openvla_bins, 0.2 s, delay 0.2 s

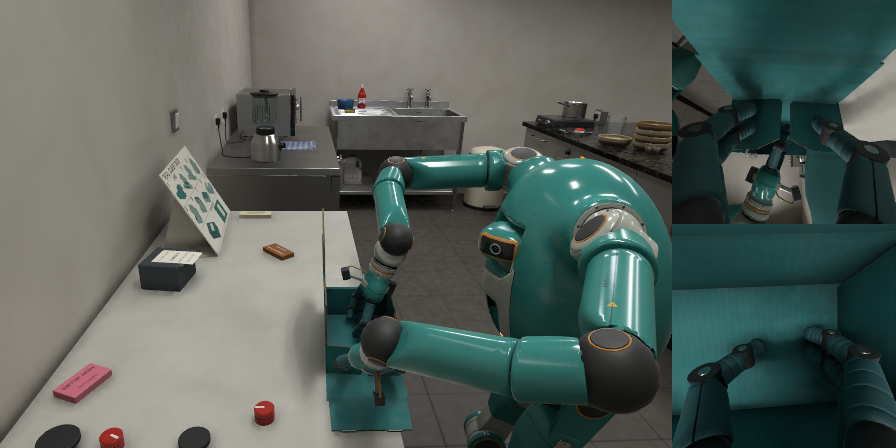R 47 232 1117, -35 85 38, -3 -42 91, 43, tips 0 -30 145, 12 30 147, -12 30 147. L 63 277 934, -4 43 90, -100 -1 -4, 61, tips 0 40 145, 12 -38 146, -12 -40 146. Base. Camera 636, 2 -93 -36

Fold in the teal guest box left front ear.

128 128 128 128 128 128 107 128 128 128 128 128 128 128 128 128 126 124 151 135 128 129 121 128 128 128 128 128 128 128 128 128 128 128 128
